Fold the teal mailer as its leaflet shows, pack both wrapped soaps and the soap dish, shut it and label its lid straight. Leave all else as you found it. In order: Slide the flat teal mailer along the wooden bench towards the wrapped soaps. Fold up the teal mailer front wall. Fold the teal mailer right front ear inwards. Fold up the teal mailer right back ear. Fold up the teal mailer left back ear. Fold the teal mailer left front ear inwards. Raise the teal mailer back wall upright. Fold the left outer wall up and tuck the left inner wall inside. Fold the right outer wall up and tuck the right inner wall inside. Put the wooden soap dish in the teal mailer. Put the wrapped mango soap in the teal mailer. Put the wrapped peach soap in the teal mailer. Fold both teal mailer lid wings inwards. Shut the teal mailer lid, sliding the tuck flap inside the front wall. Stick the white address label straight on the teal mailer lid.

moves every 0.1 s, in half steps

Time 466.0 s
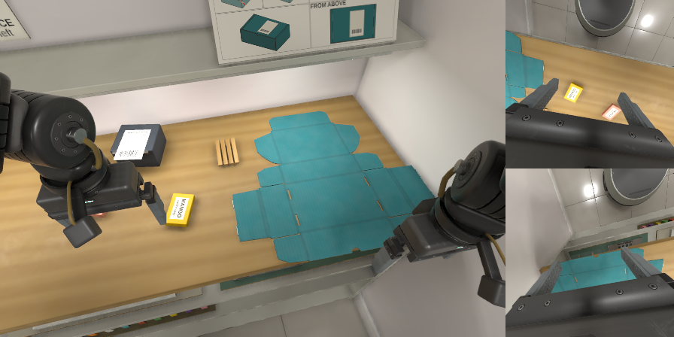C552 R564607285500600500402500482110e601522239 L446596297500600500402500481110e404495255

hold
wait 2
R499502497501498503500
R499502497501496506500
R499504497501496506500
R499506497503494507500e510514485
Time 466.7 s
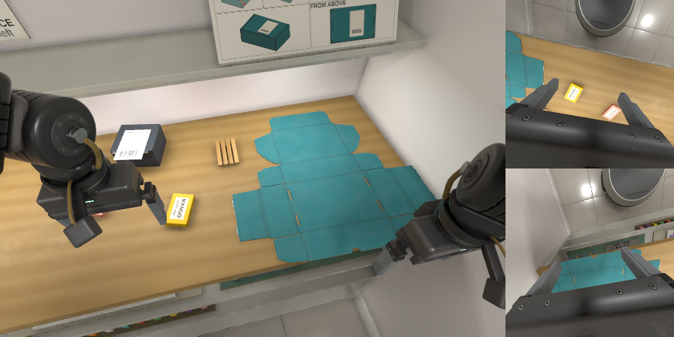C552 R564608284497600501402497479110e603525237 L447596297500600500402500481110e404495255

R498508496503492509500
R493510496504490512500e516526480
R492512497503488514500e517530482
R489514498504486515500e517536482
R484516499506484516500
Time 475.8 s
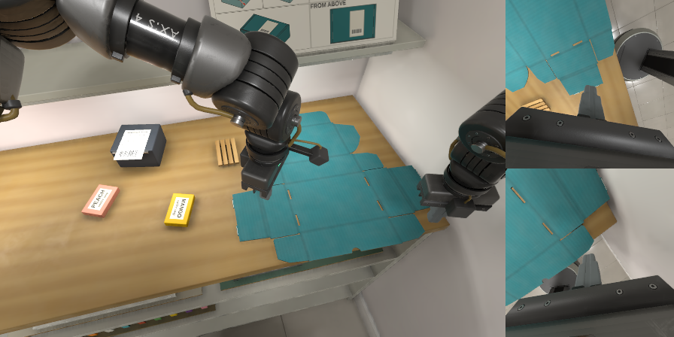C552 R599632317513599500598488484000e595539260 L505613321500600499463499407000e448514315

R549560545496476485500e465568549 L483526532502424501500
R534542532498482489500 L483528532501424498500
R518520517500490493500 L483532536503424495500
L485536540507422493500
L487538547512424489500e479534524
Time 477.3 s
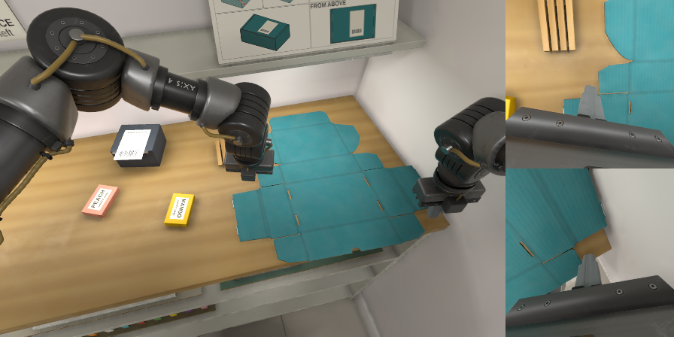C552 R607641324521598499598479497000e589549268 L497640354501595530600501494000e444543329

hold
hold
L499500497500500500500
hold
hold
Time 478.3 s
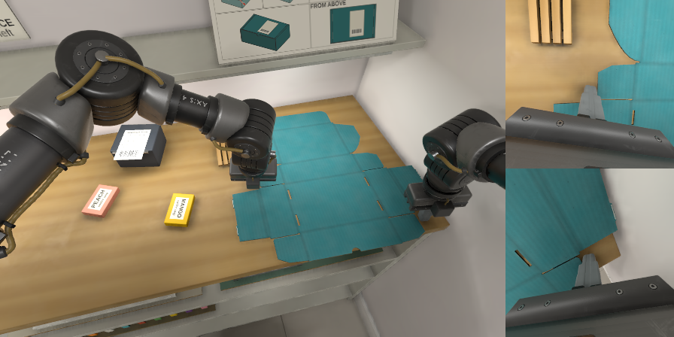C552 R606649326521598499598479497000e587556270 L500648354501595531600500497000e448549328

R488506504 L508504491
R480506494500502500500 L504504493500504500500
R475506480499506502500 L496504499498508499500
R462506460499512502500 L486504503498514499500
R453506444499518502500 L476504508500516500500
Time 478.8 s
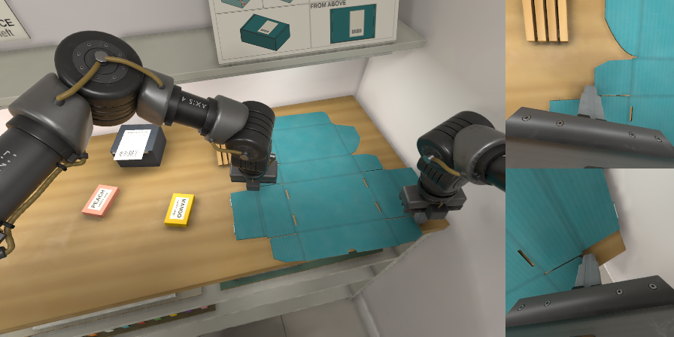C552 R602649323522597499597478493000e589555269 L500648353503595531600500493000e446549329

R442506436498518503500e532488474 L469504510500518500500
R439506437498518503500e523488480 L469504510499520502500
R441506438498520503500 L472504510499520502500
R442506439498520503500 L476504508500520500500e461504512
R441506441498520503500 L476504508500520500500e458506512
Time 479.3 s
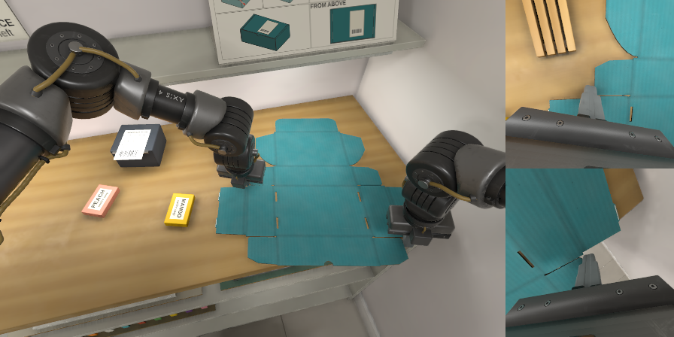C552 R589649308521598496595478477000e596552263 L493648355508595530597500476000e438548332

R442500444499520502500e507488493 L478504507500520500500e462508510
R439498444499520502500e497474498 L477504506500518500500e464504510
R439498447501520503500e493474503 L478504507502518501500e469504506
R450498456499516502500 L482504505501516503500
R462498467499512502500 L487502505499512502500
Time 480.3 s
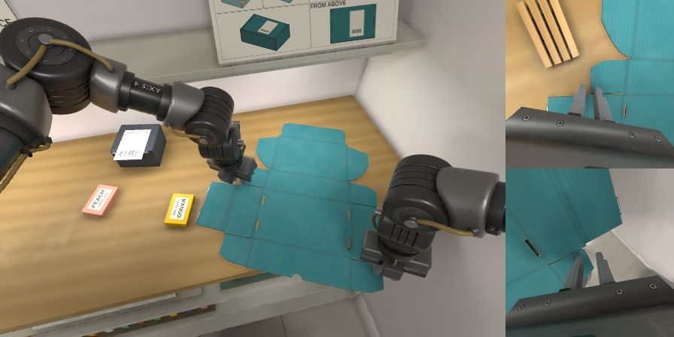C552 R568646291518598492590481461031e595546262 L491645355512596526592499460022e431547333

R409486489502490511529 L581488451488486504540
R397484488504488512500 L590488445487486505540
R396484485504488512500e462490527 L588488446487486505540
R395484484504488512500 L589486444487486505540
R398484484504490512500 L584486448488486504530
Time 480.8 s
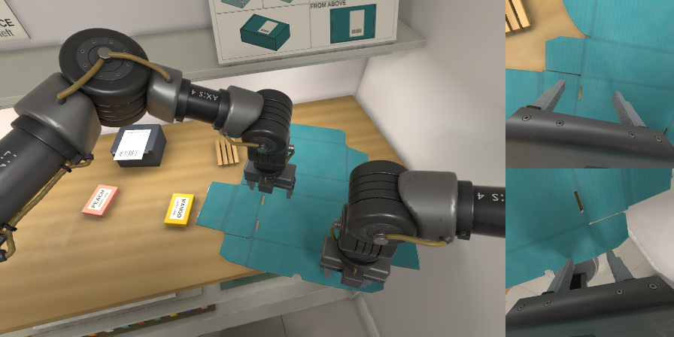C552 R544642287509600497595491469060e587544269 L512642342505599516596500472095e454548325

R398484484504490512500 L568490457489488502500
R402484487502490511500 L547492469492492502500
R417488490502490508500 L526496484
R440492493503494507500
R470496494
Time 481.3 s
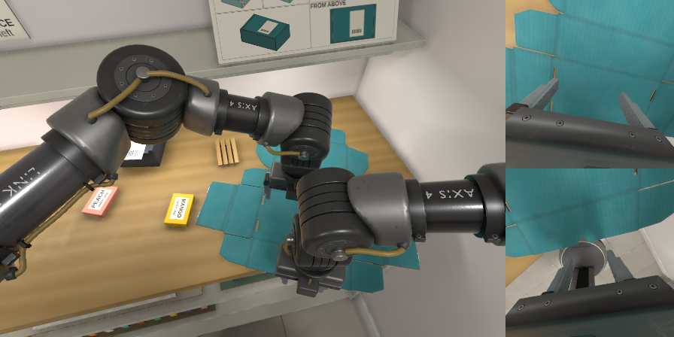C552 R522638284501600500597499477060e576544275 L523641335503599510597500478110e465549319

R491498499501498503500
hold
hold
hold
R500520500499494502500 L499512502
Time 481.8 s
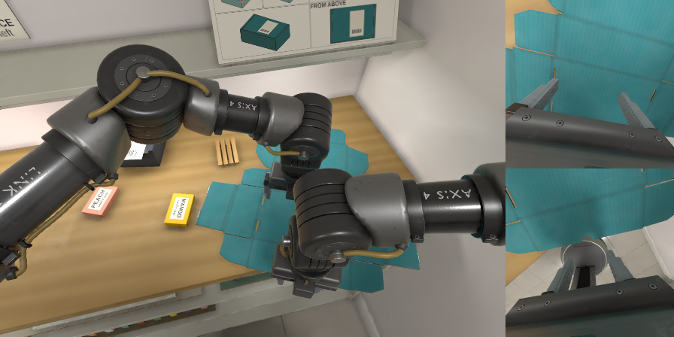C552 R521638284500600500598500478060e576544276 L523641335503599510597500477110e465549319

R500538500501488503500 L499526502
R503548499501486503500e505534503 L499532502
R503542502501486503500 L501528503e507512497
R502532504501492503500 L501524503
R501524506 L500522500
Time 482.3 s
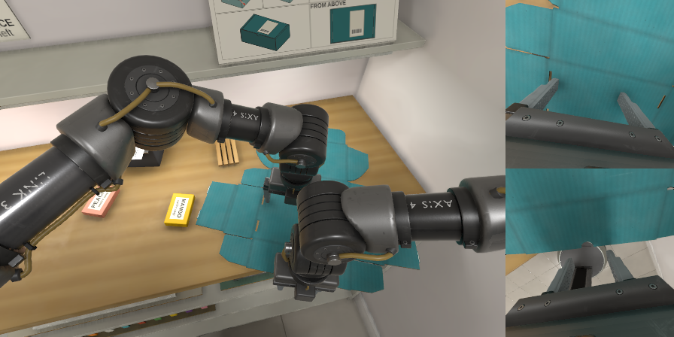C552 R522648285498600500599502488060e577551276 L523647336502599510597500477110e466553319

R502514511 L499522497
R502506518 L500522500
R503498517499500494500
R503494509498500489500
R503492509498502484500
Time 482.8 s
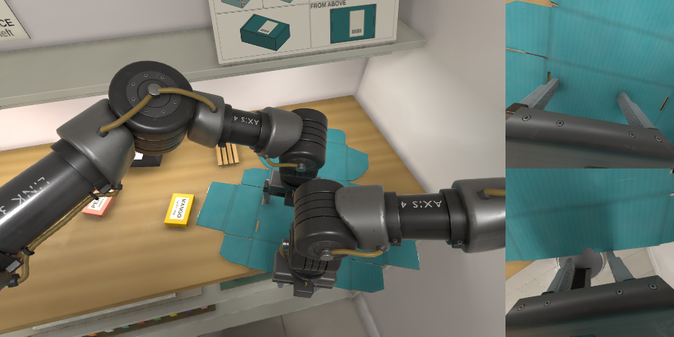C552 R522649286501600499599499487060e574552278 L523648336503599511597500478110e467554319

R502492511501506484500
R501494513509514487500
R500496514520520492500e467476509
R499496512530518491500e459464511
R500494510537514491500e448468513
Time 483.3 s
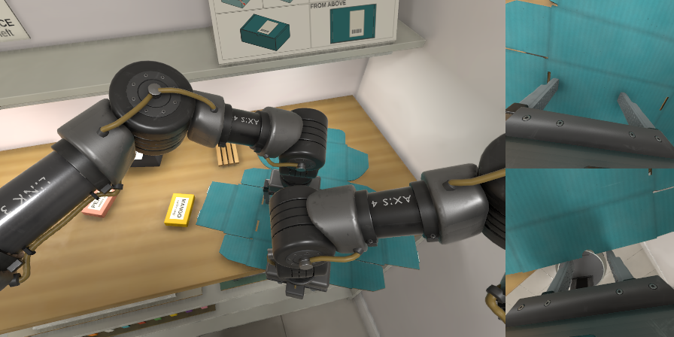C552 R522648287511599509596491475060e565548281 L523648336503599511597500478110e466554319

R502486511544508489500e428468517 L499522497
R503478517546502490500e412456515
R506462526532498495500e453446502
R514452536515494503500e514446483 L499522497497500501500
R528450548502492508500e581456466
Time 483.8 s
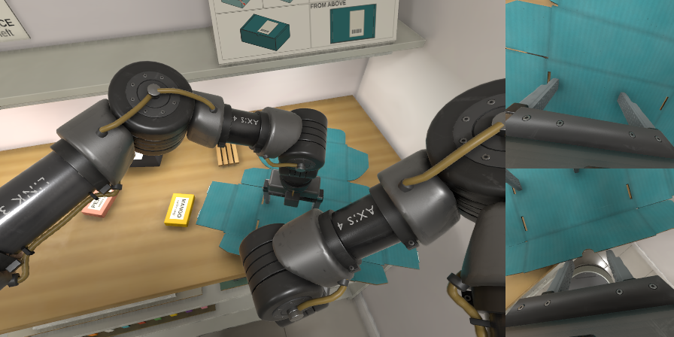C552 R523642290516592535596494472060e554538282 L523648336503599511597500477110e467554319

R543458558496490509500e620480455
R557476565493492510500e625506452
R568494570492496509500
R571512570
R568524568 L498524499
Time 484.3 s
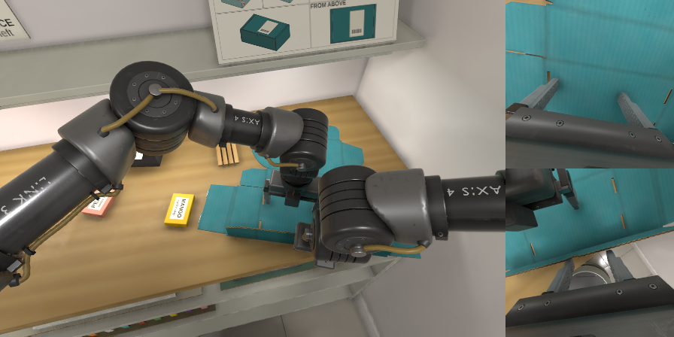C552 R535637305507595531598499479060e580538272 L523648336502599511598500478110e467554319

R551538556
R537544545
R524542528
R519532515500504500500
R516514501496520502500
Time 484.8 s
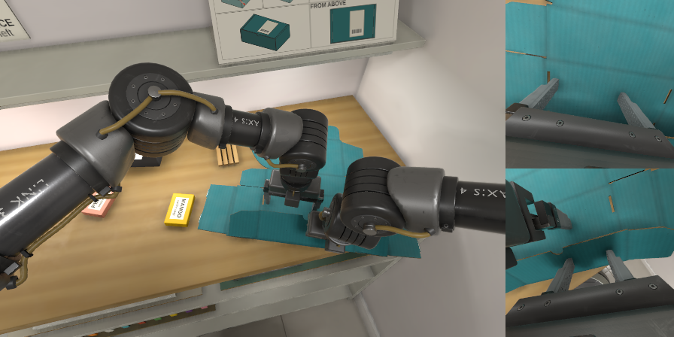C552 R541643313505594533598502480061e586545270 L523648336503599512598500478110e467555318

R512494486491538506500
R509472470486556510500
R503458456485566514500e496458492
R502462441485572519500
R501478431485572519503
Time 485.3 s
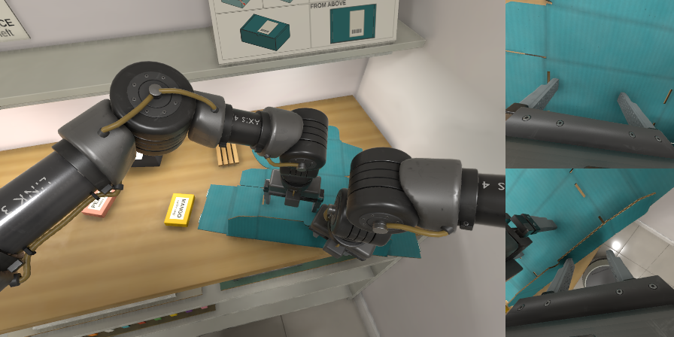C552 R541636304505598521579509439060e587540267 L523648336502599511598500478110e467554318

R508496428484572520500
R516506431485570522500
R534514439485570522500
R549520449485568522500e571520437
R564526456485568522500
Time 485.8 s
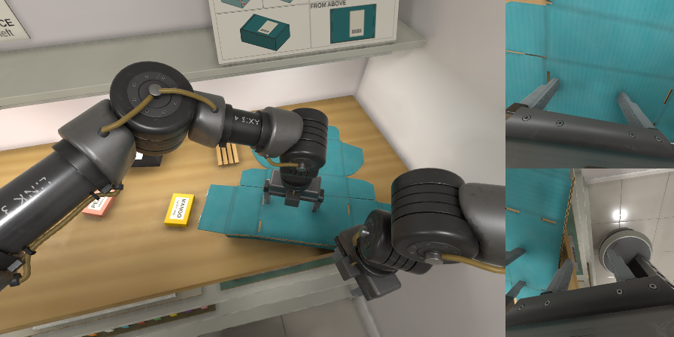C552 R547637287495600509528510404063e600543257 L523648336502599511598500478110e467554319

R567528461485568522500
R564528473487564520500
R556528489489554517500
R546530517493532510500
R536532544
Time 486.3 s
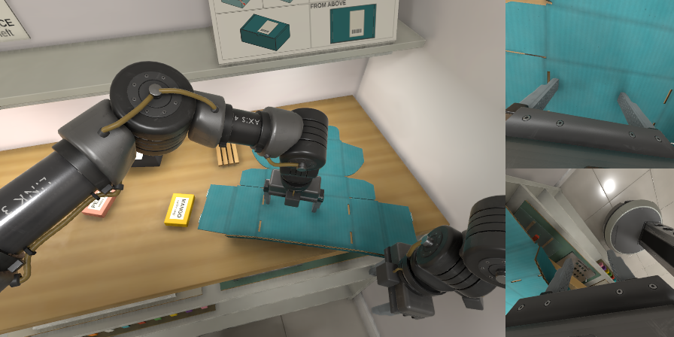C552 R562644282483598504479501402063e614551241 L523648336502599511598500478110e467554319

R521522562497502501500
R503510570
R485502572500500500500e466496550
R470502566e457496556
R452500557
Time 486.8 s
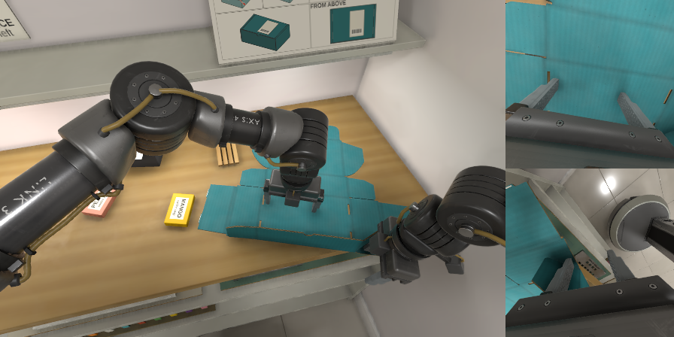C552 R562647297483598504478500403063e607553251 L523648336502599511598500478110e467554319

R442500543
R438502528
R439502515
R450502502
R465500498500500500460
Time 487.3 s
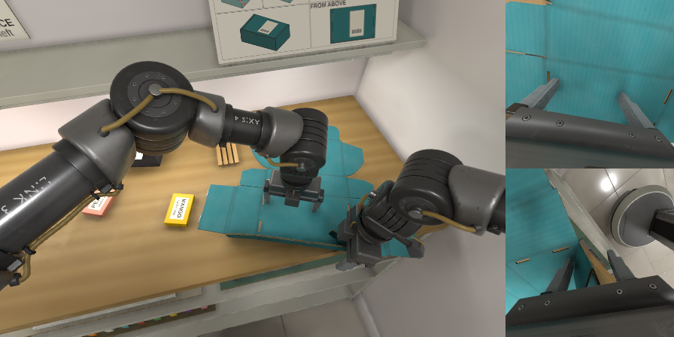C552 R547647303483598504478500403063e599554261 L523648336502599511598500478110e467554318

R474498499500500500460
R482496502500500500460
R489496505499498502460
R497500505500498500467
hold
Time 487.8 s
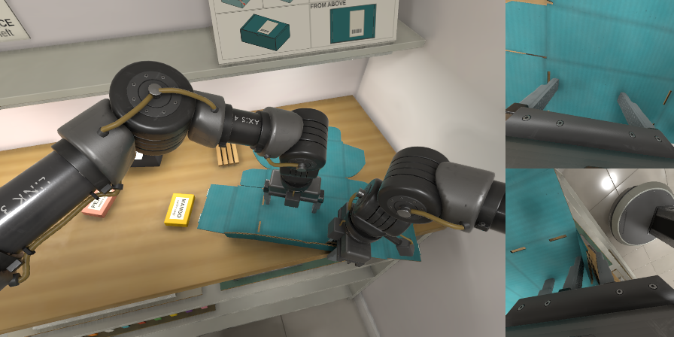C552 R543645304483599504478501403024e596553263 L523648335502599510597500477110e467554319

R499504497499500502500
hold
hold
hold
hold
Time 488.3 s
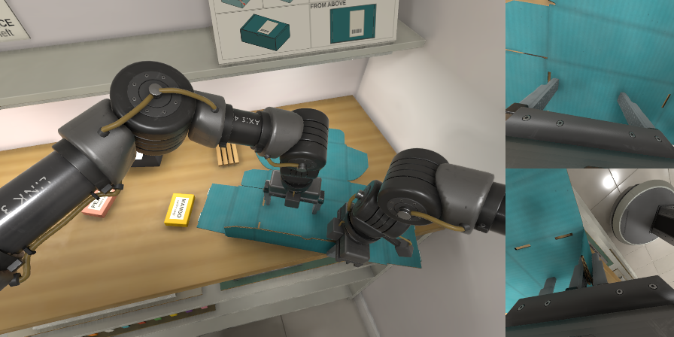C552 R543646304483598506477502403010e597554262 L523648335502600509597500477110e467554318

R502502494494498501509
hold
hold
hold
R505488503
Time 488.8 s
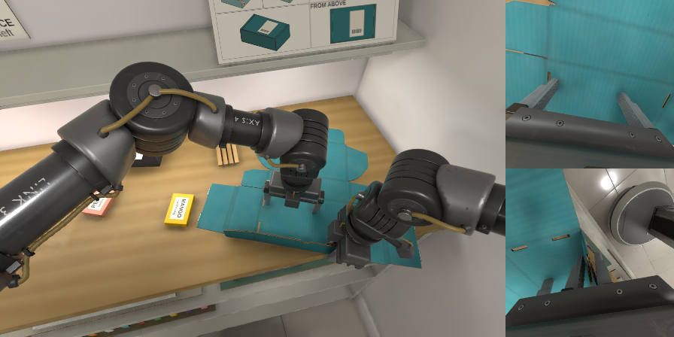C552 R543645302483598504478500403019e597554262 L523648335502600510597500477110e467554318

R509462504498498499500
R512432503499498497500e500444490
R514412505499498494500e496428488
R519414511498498496500e495432487
R531432521498496496500
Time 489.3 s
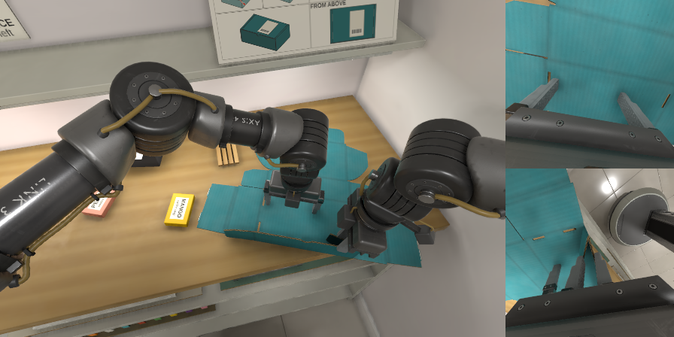C552 R546629303486599504479501402019e597541260 L523648335502599510597500477110e467554318

R547460537498496496500
R565482554496496495500
R578496570497496493500
R587504578497494493500
R586516583497494493500
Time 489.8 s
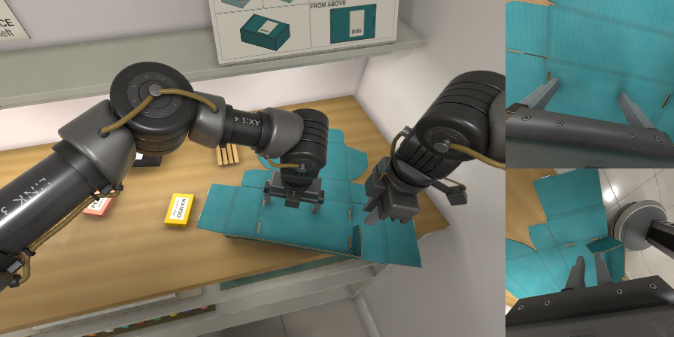C552 R562623315490599501483499401019e593537261 L523648335502599510597500477110e467554318

R583534585497494491500
R575550585497494491500
R568560582498494492500
R560570572498494492500
R553580558498494492500
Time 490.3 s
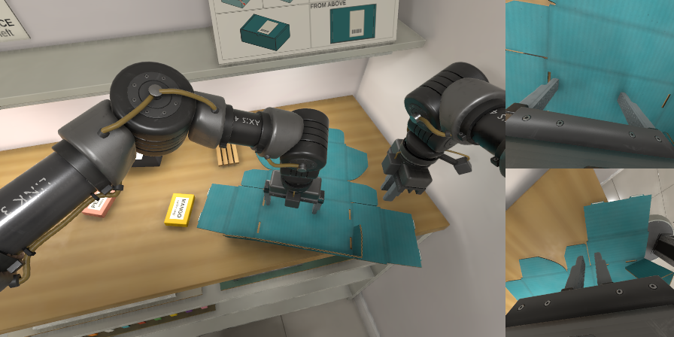C552 R580634334496600498488498401019e576548276 L523648335502599510597500477110e467554318

R537578537500494493500
R525568520499496494500
R516554508
R503540507497498498500
R493526507
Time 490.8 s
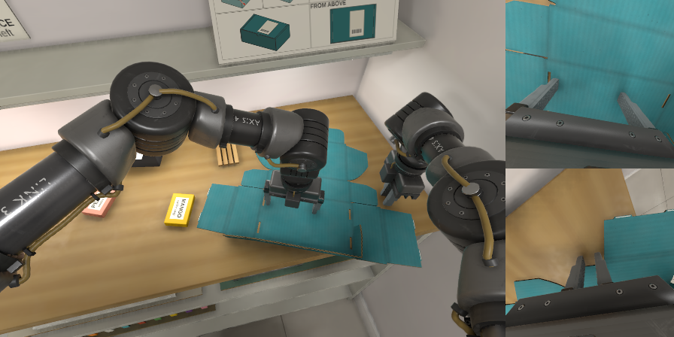C552 R586648339499600497491497400019e565564282 L523648335502599510597500477110e467554318

R483512508
R488508504504502501500
R493506503513502499500
R495502504523500499500
R494498505528502497500
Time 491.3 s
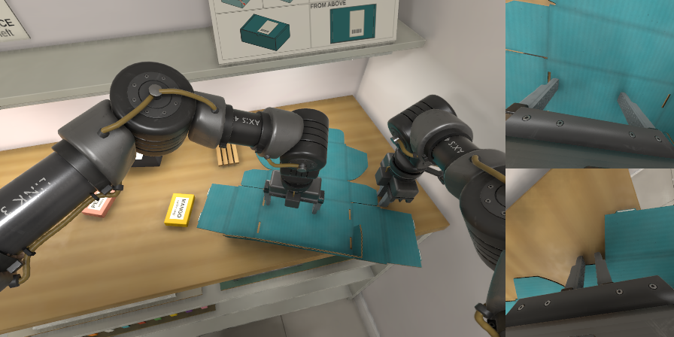C552 R584649339501600505490505401020e575560278 L523648335502599510597500477110e467554319

R492496504527510504500
R489496505519524515500
R489498505511528527500
R492500504508526534500
R492496504509518537500
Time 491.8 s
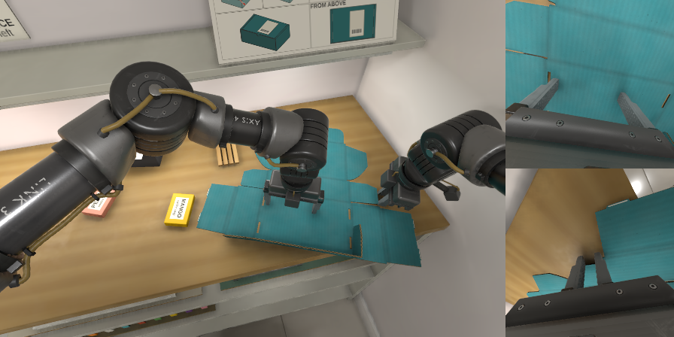C552 R583647339492597521471518406019e592560267 L523648335502599510597500477110e467554319

R489486505509508537500
R483478508505500528500
R476472510
R465466512498498499500
R451462512497498483500
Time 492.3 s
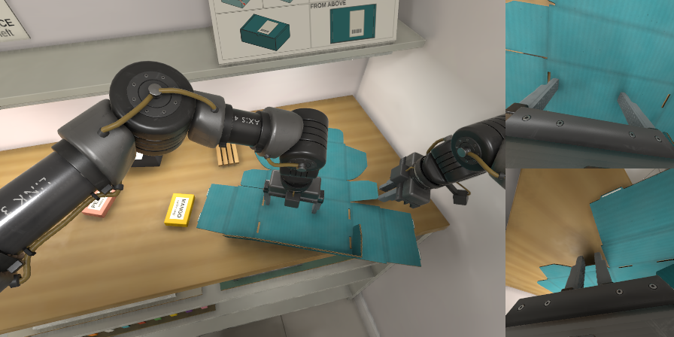C552 R581641340477594525465516408019e597560263 L523648335502599510597500478110e466554319

R438468513495498472500
R431480516492498468500
R434492518488498468500e419468556
R436504519484496474500e400478562
R437518518481492482500e390498563
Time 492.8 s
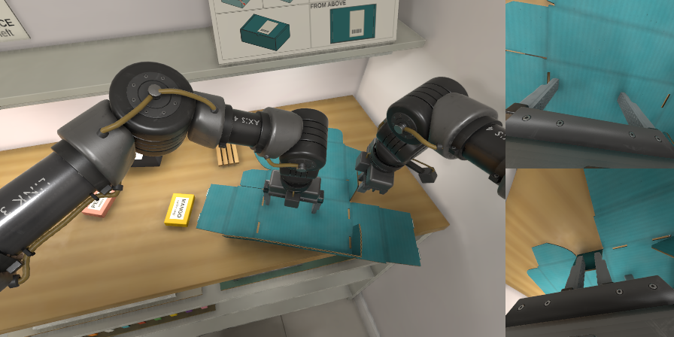C552 R565635343500598518471517406019e581552274 L523648335502599510597500478109e467554319

R443534517480492494500e403518550
R456548516480490501500
R474558516478490504500
R486548517482492505500
R492528516493496503500
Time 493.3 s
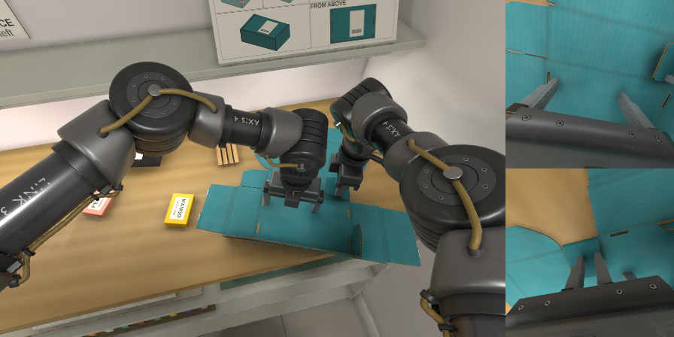C552 R555646346500600500479500402019e553561286 L523648335502599510597500478109e467554319

R498512511
hold
hold
hold
hold
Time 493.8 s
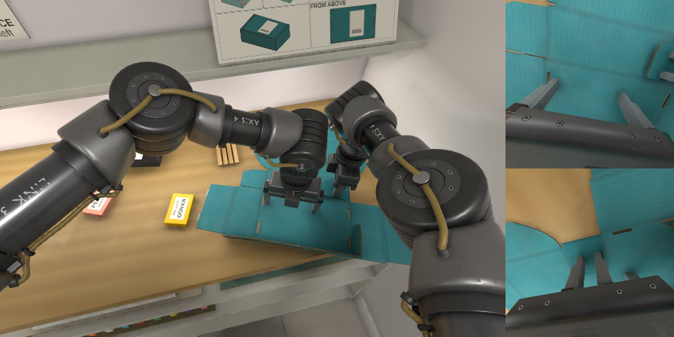C552 R555647346500600500480500402019e551563286 L523648335502599510597500478109e467554319

hold
R504506505
R504508508
R504508508
hold
R503508507
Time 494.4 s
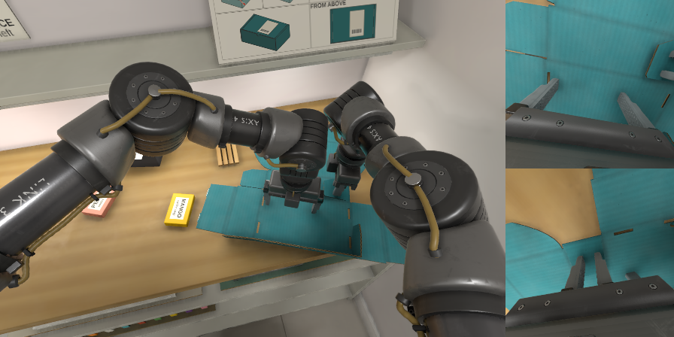C552 R555647347500600500480500402020e550564286 L523648335502599510597500478109e467554318

hold
hold
R501478506
R499448504500498500500
R498422503
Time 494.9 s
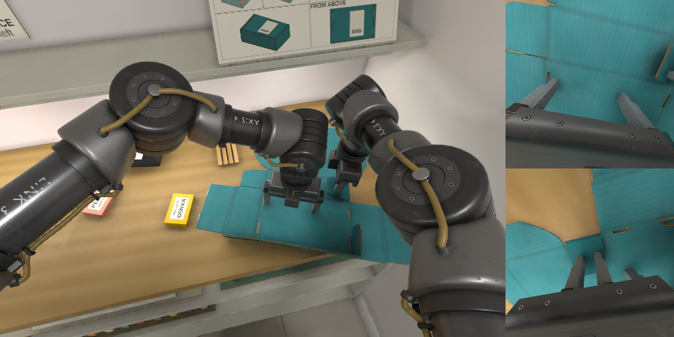C552 R555642347500600500480500402019e551560286 L523648335502599510597500478109e467554319

R496420495500494500500 L498518506500496500460
R493436486497478501500 L490500508500482500460
R489464471497458501500e553440478 L476480510498464499460
R481488456499438502500 L462458517496446499460
R477498445500426500540 L449444526496436499460
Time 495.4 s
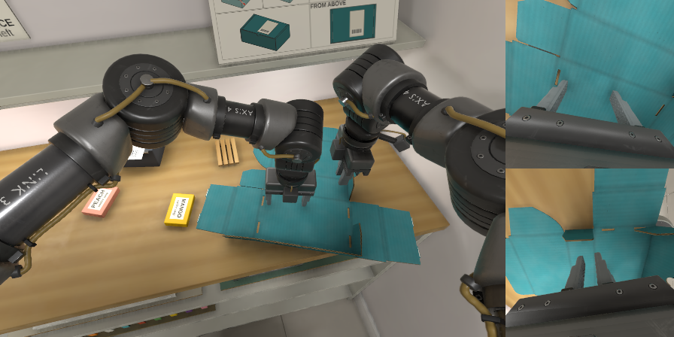C552 R553629342500600500507500400019e562545282 L519645338501600508600500499072e463552321

R473512450501422498540 L436458534496430499460e453468523
R475524462502420497540 L424474548496428499462
R477538480504422498540 L415488561493426500500e439488529
R480546491505422496540 L416494564491424499500e440496527
R479550495506422495540 L421498560493426500500e443502524
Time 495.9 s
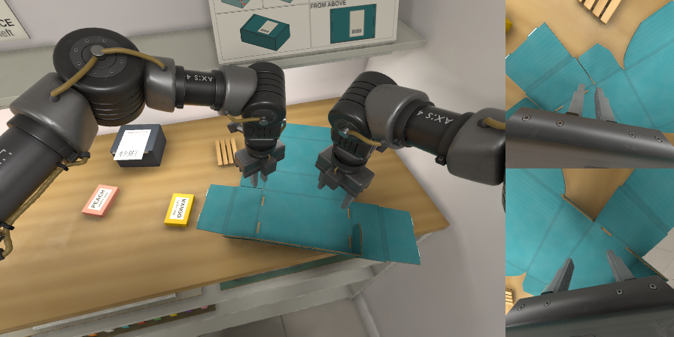C552 R547635333502600503569501427069e569542279 L500638350497600502581501558019e448548328

R479552495506422495540 L428504553494430501500e450510520
R481550497506422495527 L440520542494434501500
R481550497508426496500 L453538531496438499500
R487540501507452497500e502524504 L470546519496450499500
R496534499e505530503 L482544509497464501500
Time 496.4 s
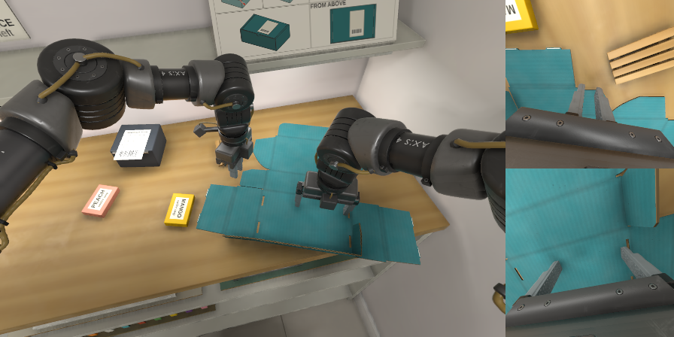C552 R542648333502599510598500480110e568546280 L486644359498600496538504592019e438554332

R500524500500498500500e502528504 L497536501497480501500
R501526498 L506528499497494501500
R501528498 L514516500497500501500
L518508498
L517504500511500498500
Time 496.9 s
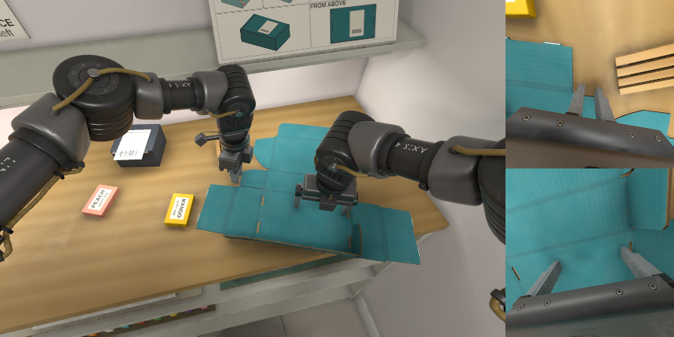C552 R542648333502599511598500482110e568548280 L487649359498600494529506595019e441559332

L511500502524500492500
L511498502529500489500
L512494501528496487500
L512494501517484482500
L513496499507472476500
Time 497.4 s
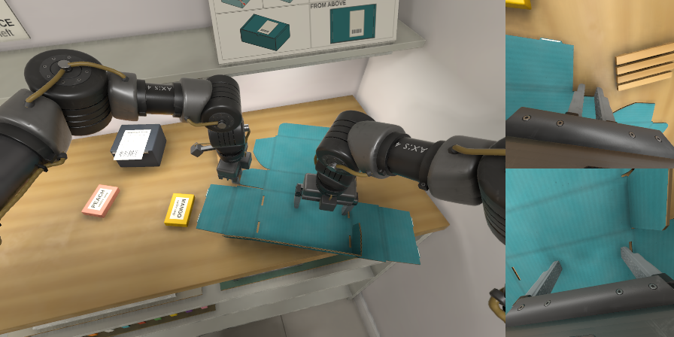C552 R542648333502599511598500482110e568549280 L487648359505599515523484596019e430558335

L513498499498472467500
L512496501494478462500
L514488500494488462500
L519478501494496467500
L527470499497502479500
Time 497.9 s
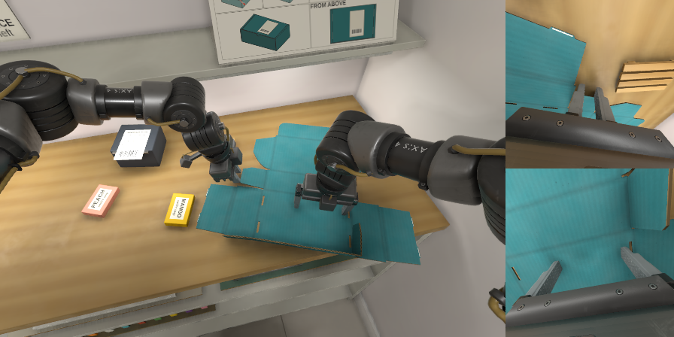C552 R542648333502599511598500482110e568549280 L488646359529595515503484599019e411562336

L536466498498502492500
L548462494500502510500e562462498
L560462490503500524500e602446492
L572472486506502531500
R501528498 L571488488505502535500
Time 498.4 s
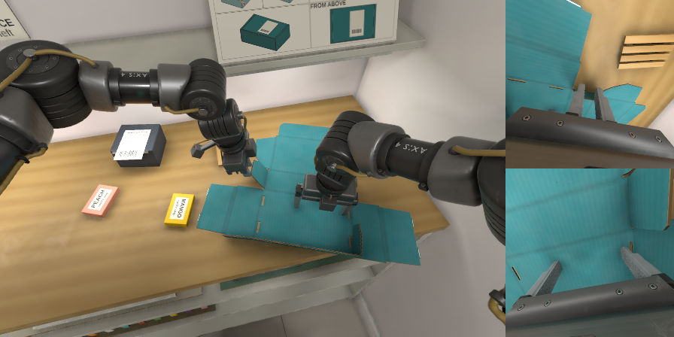C552 R542648333502599511598500481109e568549280 L497636356519597516506482598019e427554335

L569496491499504533500e654466455
L568508493492506526500e647484447
L565522493489508517500e619506450
R501528498 L554538495484508509500
R501528498 L539552503481510504500
